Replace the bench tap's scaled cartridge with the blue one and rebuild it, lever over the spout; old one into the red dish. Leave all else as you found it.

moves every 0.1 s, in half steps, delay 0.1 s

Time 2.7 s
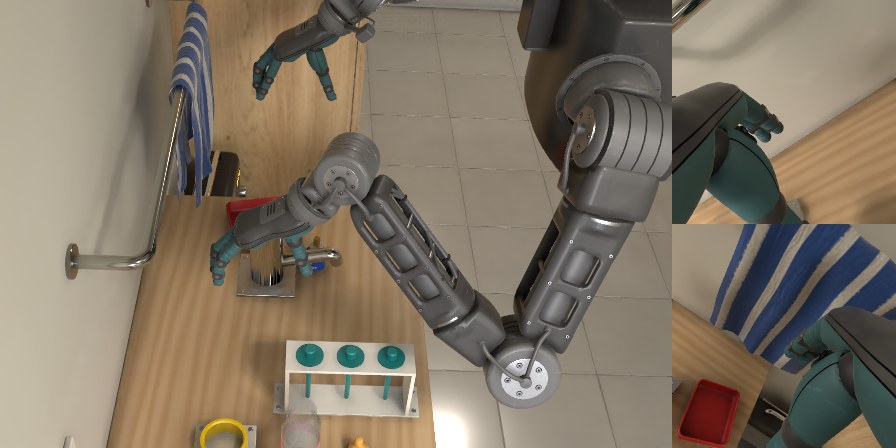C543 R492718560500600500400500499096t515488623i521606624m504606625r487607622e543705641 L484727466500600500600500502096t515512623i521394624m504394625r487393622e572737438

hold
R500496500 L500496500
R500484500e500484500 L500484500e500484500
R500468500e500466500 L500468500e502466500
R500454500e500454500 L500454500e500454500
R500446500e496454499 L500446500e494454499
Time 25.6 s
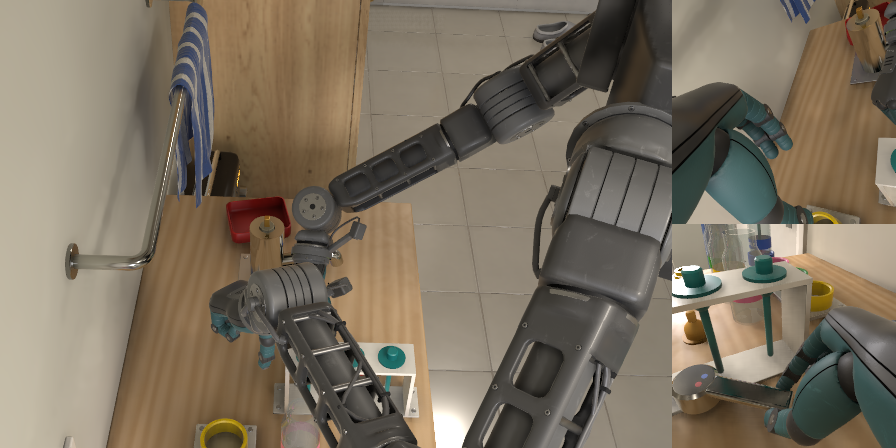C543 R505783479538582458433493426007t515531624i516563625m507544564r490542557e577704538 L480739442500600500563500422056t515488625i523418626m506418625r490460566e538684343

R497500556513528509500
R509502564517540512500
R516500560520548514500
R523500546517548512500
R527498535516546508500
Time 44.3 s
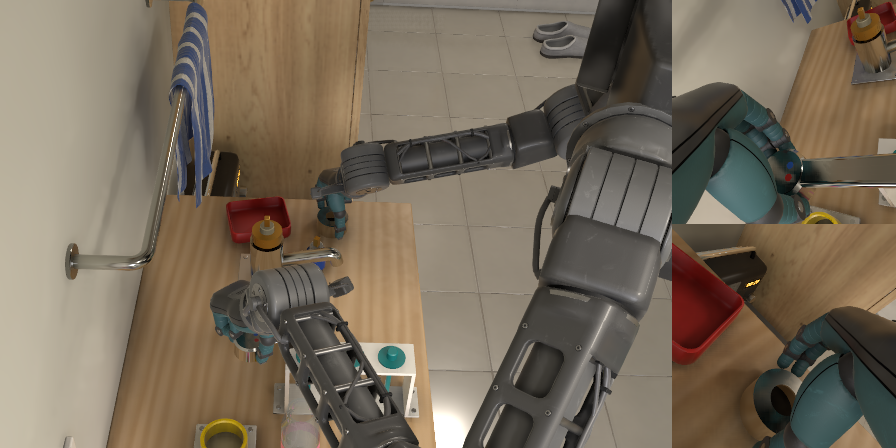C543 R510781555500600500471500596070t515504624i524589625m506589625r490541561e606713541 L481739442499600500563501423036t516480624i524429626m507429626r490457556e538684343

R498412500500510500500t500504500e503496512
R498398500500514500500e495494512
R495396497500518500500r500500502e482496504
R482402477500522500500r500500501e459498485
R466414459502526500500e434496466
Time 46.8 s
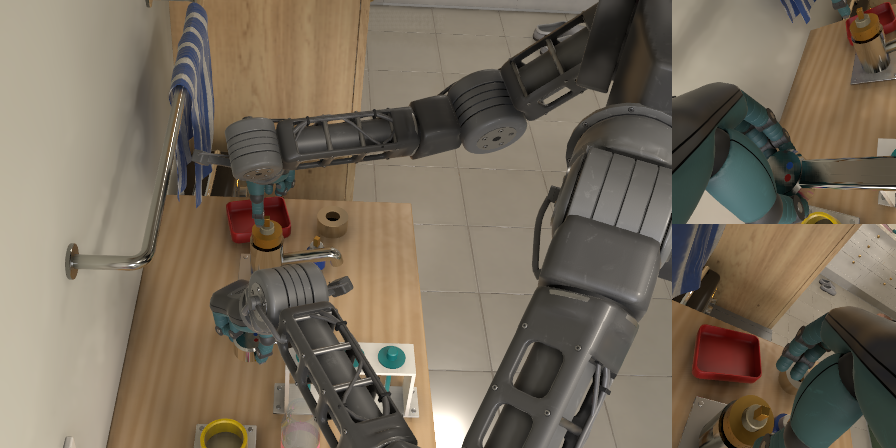C543 R482747522501600500525500597063t515508624i524585625m506586625r490540566e563697522 L481739442500600500563500422036t515480624i524429626m507429626r490457556e538684343

R502536500500500502500e498496509
R500556500e494492510
R500562500e489490507
R500554502e488490503
R500536502e492494500
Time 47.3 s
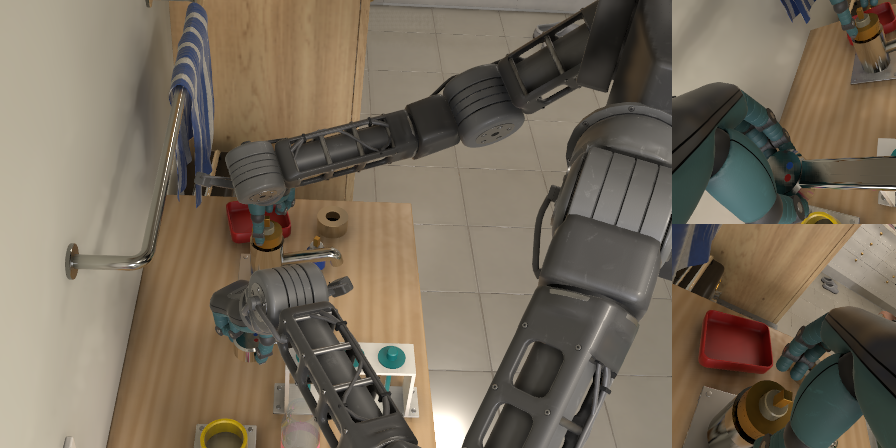C543 R482759522500600500525500597063t515508624i524585625m506586625r490540566e562695523 L481739442500600500563500422036t515480624i524429626m507429626r490457556e538684343

R500518500
hold
hold
Rt500505500i500494500m500495500
hold
Ri500495500m500495500
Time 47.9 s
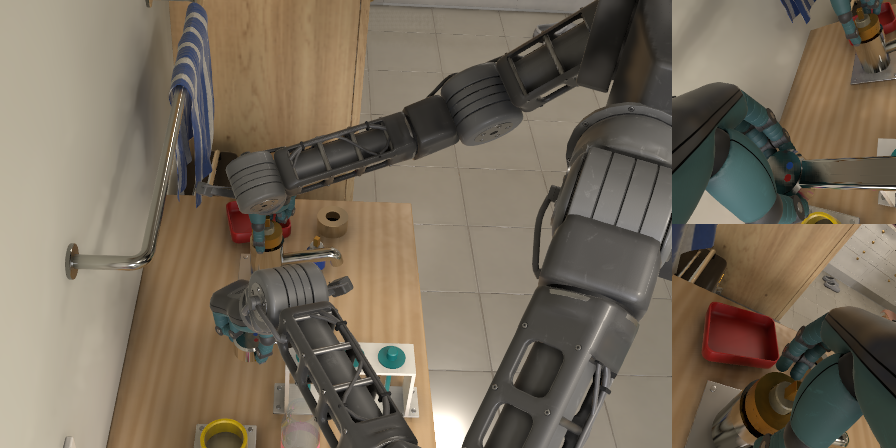C543 R482762522500600500525500597058t515510624i524582625m506583625r490540566e561694523 L481739442500600500563500422036t515480624i524429626m507429626r490457556e538684343

Rt500504500i500495500m500495500
Rt500504500i500495500m500495500
Rt500504500i500495500m500495500
Rt500499500i500501500m500495500
Ri500501500m500495500
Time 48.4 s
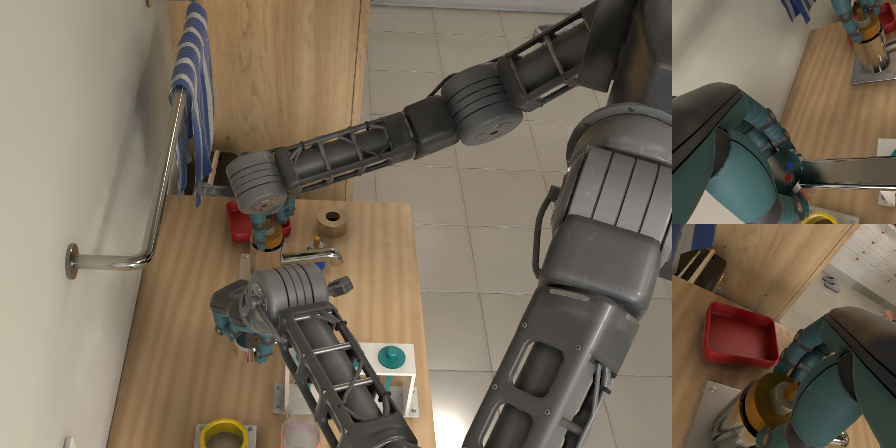C543 R482762522500600500525500597047t515514625i524577625m506575626r490540566e561694523 L481739442500600500563500422036t515480624i524429626m507429626r490457556e538684343

Rt500506499i499497499m500498499
Rt501517498i499491499m500494498r500500498
Rt502526495i499487498m500489496r500500497
Rt502526494i499487498m499487496
Rt502526494i499485497m499486496r500500497
Rr500500497
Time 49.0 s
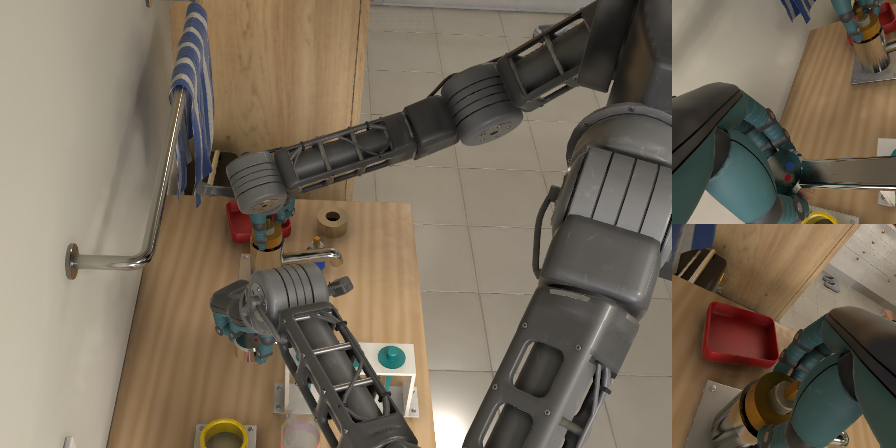C543 R482762522500600500525500597043t515517624i524575625m506574625r490540563e561694523 L481739442500600500563500422036t515480624i524429626m507429626r490457556e538684343

hold
Rr500500497
hold
R500500500500498500500t502530492i497484497m500485495r500501497
R498500500500484500500t503533490i497482496m500483494e506502523
